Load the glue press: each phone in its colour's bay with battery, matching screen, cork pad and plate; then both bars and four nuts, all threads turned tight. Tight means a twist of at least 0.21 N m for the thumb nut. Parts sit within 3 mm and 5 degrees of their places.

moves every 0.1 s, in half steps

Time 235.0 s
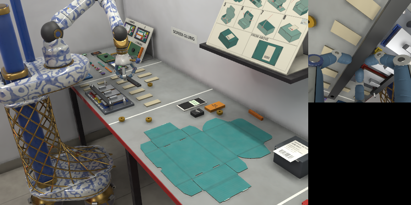C528 R449679662500600499415499447026t500475633i517510632m483509632e417573724

hold
R500500500501500502500
hold
hold
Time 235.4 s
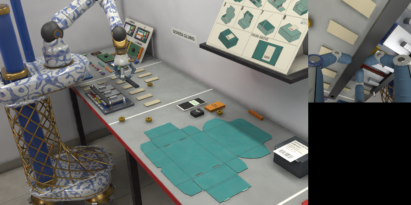C528 R448679662499600500414499449026t500475633i517510632m483509632e418573723

B499500500
B490500502
R500498500 B475499504
B462498506
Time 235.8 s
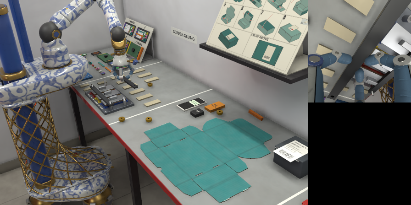C528 R446680661498600499414498448026t500475633i517510632m483509632e413574721

B459498507
B466499506
B481500503
hold
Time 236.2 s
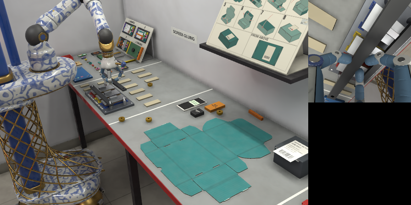C528 R431679654499600500415499447026t500475633i517510632m483509632e400573715

hold
hold
hold
hold
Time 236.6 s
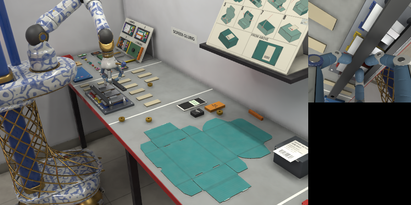C528 R432679654499600500415499447026t500475633i517510632m483509632e400573715

hold
R499510498
R498520494502502499500
R500524494
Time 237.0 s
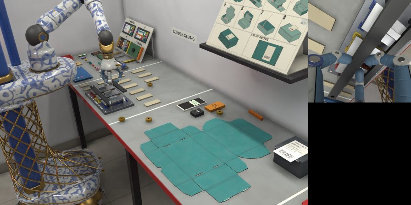C528 R432682654499600500415499447026t500475633i517510632m483509632e402575714

R500522494500502500500
R499512496500502500500
hold
hold
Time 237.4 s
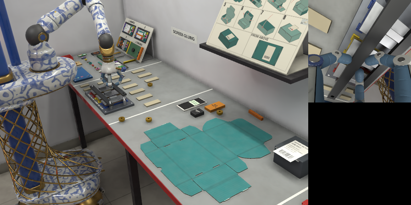C528 R432685653499600500414499448026t500475633i517510632m483509632e404576713

hold
R500500500
R500504500
R500508500
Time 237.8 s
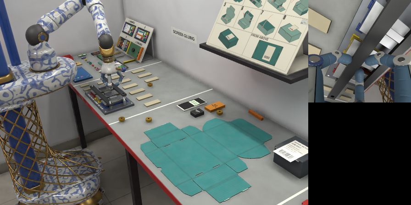C528 R432686653499600500414499448026t500475633i517510632m483509632e404577713

R500510500
R500514500502500499500
R500518500
R500520500
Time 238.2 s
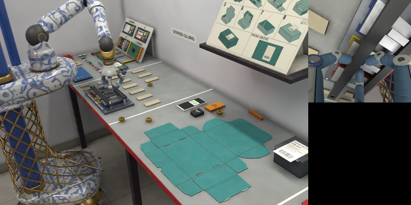C528 R432689653499600501414500448026t500475633i517510632m483509632e405578712

R500518500
R500516500
R502512499
R500506500
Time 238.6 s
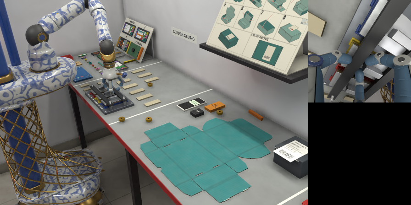C528 R432693653499600501414500448026t500475633i517510632m483509632e407581712

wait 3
Rt500502499i500499500m500499500
Rt500500501i500500501m501500500
Rt500499500i501501500m499501500
R500500500t500498500i502501500m498501500
Rt500497500i503501500m497501500e499506504
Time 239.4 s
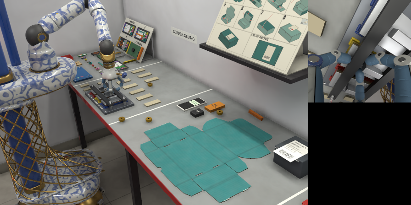C528 R432693653499600501414500448029t500473633i518511632m483511633e407581712

Rt500497500i503501500m496501500
Rt500496500i503502500m496501500
Rt500496500
R500490500t500498500i502501500m499501500
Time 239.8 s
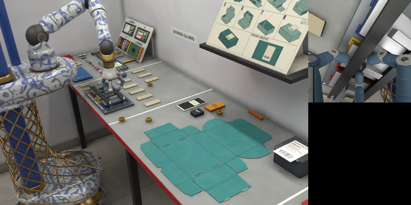C528 R432693653499600501414500448037t500469633i521512632m479511633e407582712

R500474500
R505456502t500503500i502501500m498502500
R513442508t500504500
R524446515e475478513
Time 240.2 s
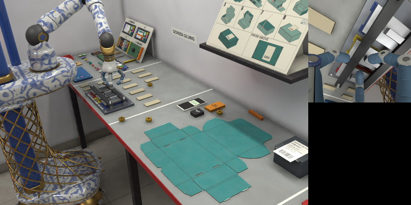C528 R434682654500600501414500448038t500472633i523513632m477513633e403575713

R536466523
R533486522
R517496511
R505498502
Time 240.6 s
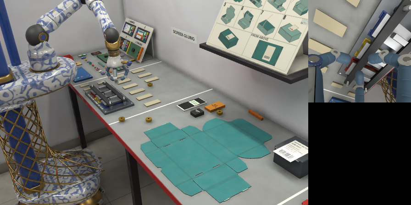C528 R439679658499600501414500448038t500473633i523513632m477513633e401575715

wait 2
Rt500498502i502501502m498501502
Rt500487510i512507510m488507510
Rt500472515i530517516m471517516
Rt500459512i539523512m461523512
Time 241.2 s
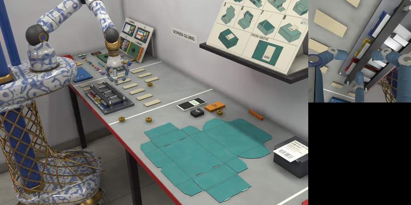C528 R439679658499600501414500448063t500460643i534520642m465520643e401575715

Rt500462505i536520505m465520505
Rt500474499m478513498
Rt500485498i510506498m489506498
Rt500493498i503502499
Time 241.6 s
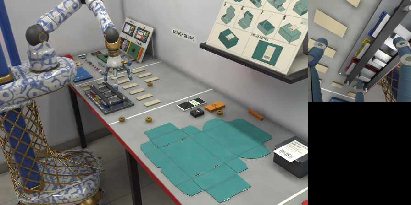C528 R439679658499600501414500448142t500421647i570540647m431540647e401575715

Rt500496499
hold
R503500501500496500500t500507500i498499500m503498500
R517500511500480500500t500514500i493496500m508495500
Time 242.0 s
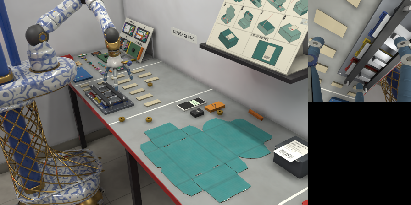C528 R439679658499600501415500447142t500419647i570540647m429541647e401575715

R530500519500462500500i490495500m510494500
R536500523500450500500t500509499i491495499m509495499
R538498523500442500500t500506500i491495499m509495499e503504501
R536498523500436500500i491495499m509495499
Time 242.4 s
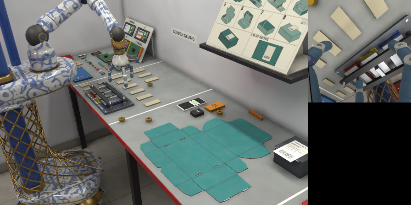C528 R447679662499600501439499421118t500433646i559534647m441534647e402575715

R536500523500430500500t500504500i490494500m510494500
R538500523499424498500t500505500i489494500m511494500
R536500523499420498500t500507500i489493500m511494500e505496492
R536498523500418500500t500508500i490494500m511494500e505498492
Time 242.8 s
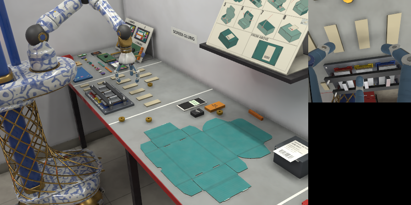C528 R455679667499600499492499400096t500440647i546527646m454527646e403575713

R536498523500416500500t500508500i490494500m511494500e509498488
R536500523502414499500t500508500i489494500m511494500e510496486
R536500523500412500500t500508500i490494500m510494500e510496486
R535500521500414500500t500508500i490494500m510494500e509496484
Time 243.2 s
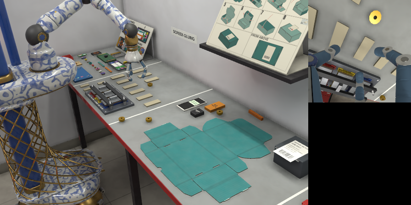C528 R463679672499600498555499416071t500449647i535520647m466520646e405574710

R536498523500416500500t500511500i490494500m510494500e511498483
R536498523500416500500t500512500i496498500m504498500e512500485
R536500523500418500500t500512500i496498500m504498500e514502484
R535502521500424500500t500512500i497498500m502498500e514506484
